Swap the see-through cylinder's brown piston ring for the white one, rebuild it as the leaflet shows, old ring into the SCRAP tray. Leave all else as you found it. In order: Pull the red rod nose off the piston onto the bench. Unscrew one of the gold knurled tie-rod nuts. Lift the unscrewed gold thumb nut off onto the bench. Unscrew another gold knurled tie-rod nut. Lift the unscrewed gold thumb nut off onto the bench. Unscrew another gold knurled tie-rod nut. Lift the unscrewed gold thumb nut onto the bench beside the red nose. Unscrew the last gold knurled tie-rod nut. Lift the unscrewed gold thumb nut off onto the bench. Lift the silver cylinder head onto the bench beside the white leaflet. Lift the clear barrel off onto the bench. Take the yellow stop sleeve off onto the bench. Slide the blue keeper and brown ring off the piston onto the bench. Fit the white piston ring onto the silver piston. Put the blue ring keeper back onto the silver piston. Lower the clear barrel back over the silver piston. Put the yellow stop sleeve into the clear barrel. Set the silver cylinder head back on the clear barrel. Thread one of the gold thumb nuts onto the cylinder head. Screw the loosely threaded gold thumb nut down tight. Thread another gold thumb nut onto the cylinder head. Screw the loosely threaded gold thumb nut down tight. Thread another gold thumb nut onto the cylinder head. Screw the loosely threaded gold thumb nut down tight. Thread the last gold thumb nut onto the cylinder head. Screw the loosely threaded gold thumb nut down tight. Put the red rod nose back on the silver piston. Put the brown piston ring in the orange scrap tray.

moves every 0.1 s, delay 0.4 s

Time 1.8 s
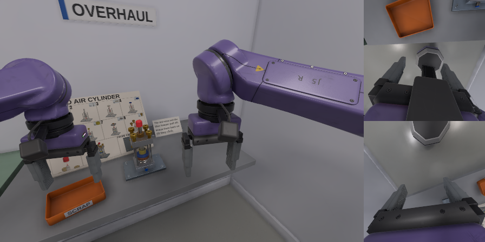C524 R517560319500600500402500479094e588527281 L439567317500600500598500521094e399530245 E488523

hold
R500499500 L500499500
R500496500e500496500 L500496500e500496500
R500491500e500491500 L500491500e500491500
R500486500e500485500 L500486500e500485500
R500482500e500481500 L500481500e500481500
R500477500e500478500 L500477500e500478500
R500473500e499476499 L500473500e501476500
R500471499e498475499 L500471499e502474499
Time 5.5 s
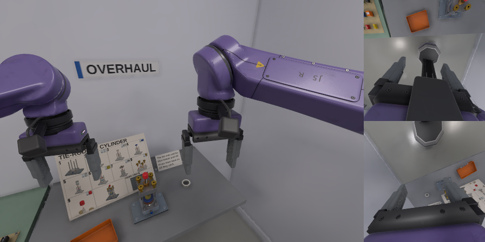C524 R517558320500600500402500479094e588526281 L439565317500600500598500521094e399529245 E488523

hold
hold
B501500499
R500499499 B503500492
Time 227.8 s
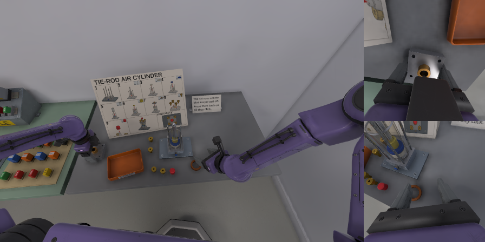C552 R525657327461573556582500557065e586543292 L399667335500600500510500400076e372569268 E506551

L550458505
L551459505
L551458504
L551458503e519471525
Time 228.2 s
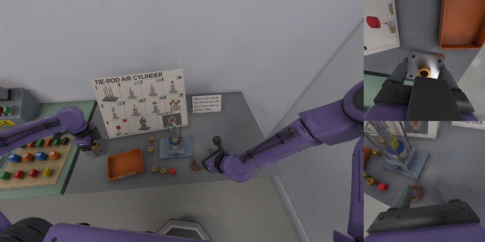C552 R525657327461573556582499557065e586543292 L408653335500600501510501400076e372569265 E506551

L552460503
L554463504
L556465505500501499500
L558468505
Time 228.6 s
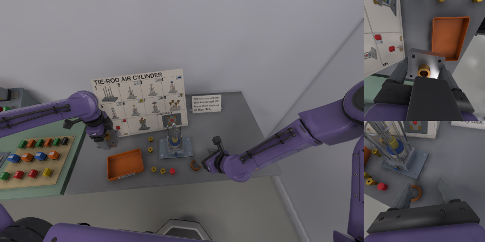C552 R525657327461573556582500557065e586543292 L426638337499600500510501400076e376558273 E506551

L560471504e538474527
L561476504
L562479504
L563482505
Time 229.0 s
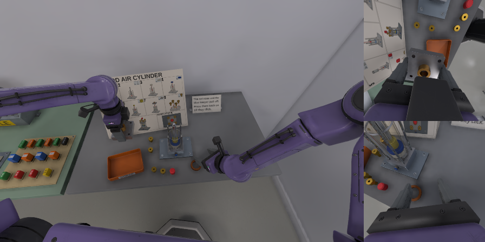C552 R525658327461573556582499557065e586543292 L446625338500600500509500400076e386546282 E506551

L563483505e549487522
L561485505e547492519
L555488504e543496516
L540498502
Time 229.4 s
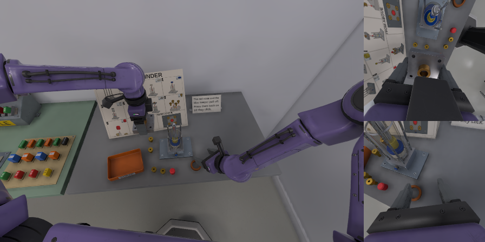C552 R525658327461573556582499557065e586543292 L465618340499600500509500400076e401537292 E506551

L525507501
L511508500
hold
hold
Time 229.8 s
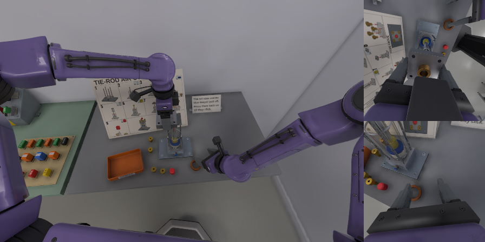C552 R525658327461573556582500557065e586543292 L489612342499600500509500400076e419533300 E506551

hold
hold
L501506500
L501514500
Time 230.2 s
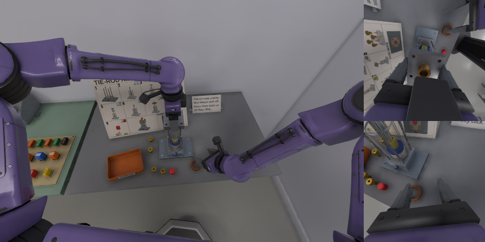C552 R525658327461573556582500557065e586543292 L494615342500600500509500400076e425534302 E506551

L500519500
L500518500
L500520499
L500520499500500500500
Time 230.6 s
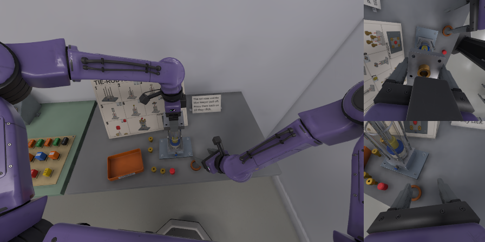C552 R525658327461573556582500557065e586543292 L494617342500600500509500400076e425534302 E506551

L500515499
hold
hold
hold
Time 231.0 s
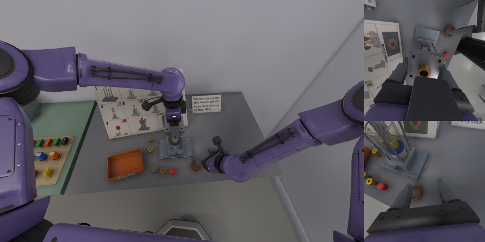C552 R525658327461573556582500557065e586543292 L494624342500600500509500400076e426537304 E506551

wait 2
L500500500
L500502500
L500504499
L500505499
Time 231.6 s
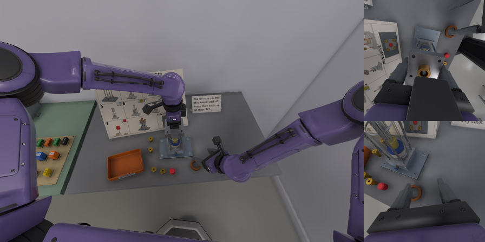C552 R525658327461573556582500557065e586543292 L494627342500600500509500400076e427538305 E506551

L500505499
L500505500e500506503
L500505500
L500505500
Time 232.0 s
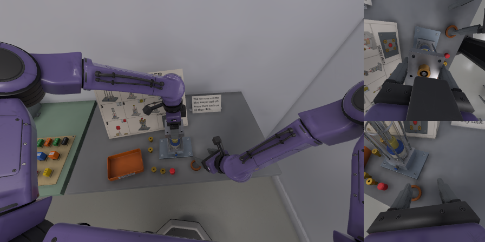C552 R525658327461573556582500557065e586543292 L494629342500600500509500400076e427539305 E506551

L500505499
L500505499
L500505499
L500505500
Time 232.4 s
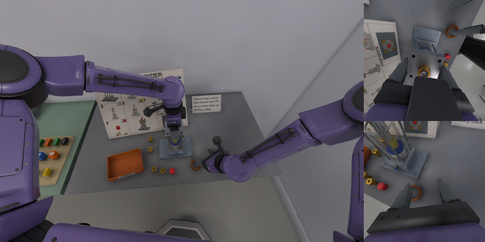C552 R525657327461573556582500557065e586543292 L494631342500600500509500400076e427540306 E506551

L500505500
L500505500
L500505499
L500505499
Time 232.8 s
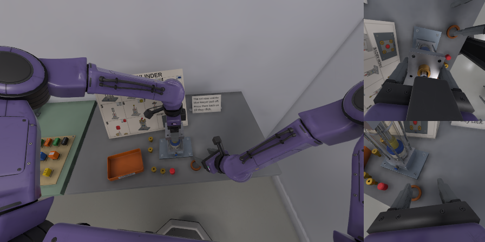C552 R525657327461573556582500557065e586543292 L494633342500600500509500400076e427541307 E506551

L500504499
hold
hold
hold
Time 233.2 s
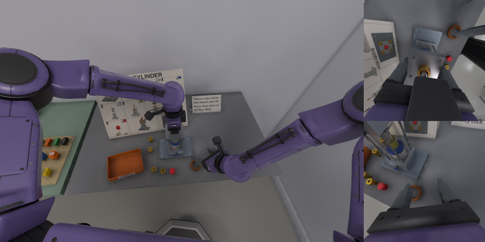C552 R525657327461573556582500557065e586543292 L494636342500600500509500400076e428542307 E506551

L500500500500500500516
hold
hold
hold
L500493500
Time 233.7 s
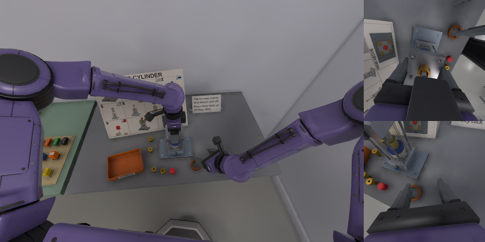C552 R525657327461573556582500557065e586543292 L494637342500600500509500400076e428543308 E506551

L500480500
L500466500e494486492
L500458499e493484490
L493465498
L482480496
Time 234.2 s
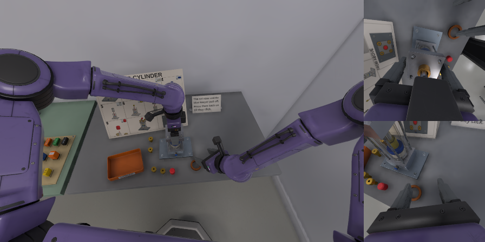C552 R525657327461573556582500557065e586543292 L494636342500600500509500400092e428542308 E506551

L469501495
L459519494
L453531492499500500460e464514493
L452536491499500500460e463518492
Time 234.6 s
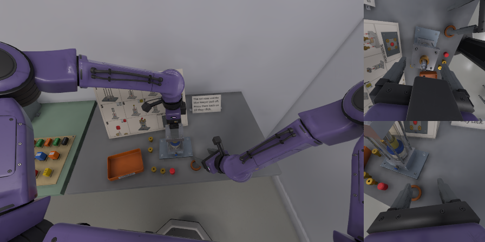C552 R525657327461573556582500557065e586543292 L493623342500600501509501400092e425537304 E506551

L458540492500500500464e469520494
L466546493e479522499
L477550495500500501500e489523505
L486552497
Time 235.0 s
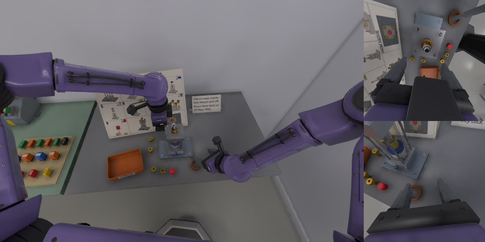C552 R525657327461573556582500557065e586543292 L480627340500600500509500400074e414538301 E506551

L493546499
L497538499
L499525500
hold
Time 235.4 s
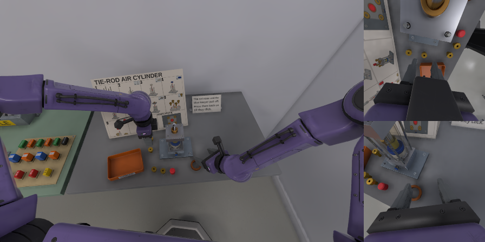C552 R525657327461573556582500557065e586543292 L466644338500600500509500400038e405546300 E506551

L500503500
hold
hold
hold
